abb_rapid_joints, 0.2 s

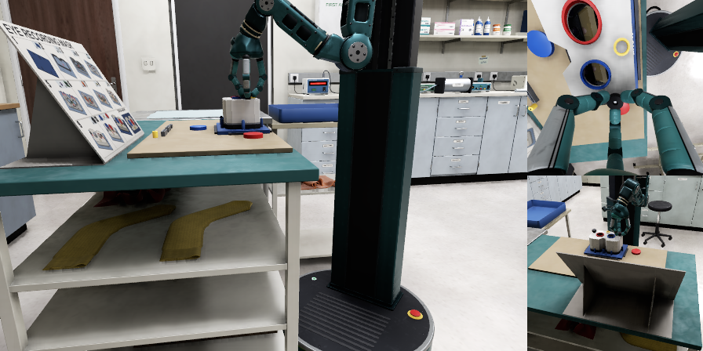R joints 49 -4 131 -22 -93 -152, 244 -252 987, 0 0 -100, -10 100 0, 20, tips 0 -18 151, 16 9 151, -16 9 151. Torso joints 796. Base. Camera 1046 402 1014, -77 -58 -26, -60 80 -1
MoveAbsJ [48.9,-4.0,131.2,-22.1,-92.7,-152.5], vmax, fine, tool0;
g_MoveTo 20.0;
Set_thumb [0.0,-18.2,151.3];
Set_index [15.8,9.1,151.3];
Set_middle [-16.0,9.3,151.1];
Set_torso [796.5];
Set_base [0.0,0.0,0.0];

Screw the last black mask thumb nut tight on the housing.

MoveAbsJ [45.8,-1.7,128.6,-32.5,-99.7,-138.4], vmax, fine, tool0;
g_MoveTo 4.3;
Set_thumb [0.0,-6.7,145.3];
Set_index [0.3,0.1,141.8];
Set_middle [0.5,0.3,141.6];
Set_base [0.1,0.0,0.0];
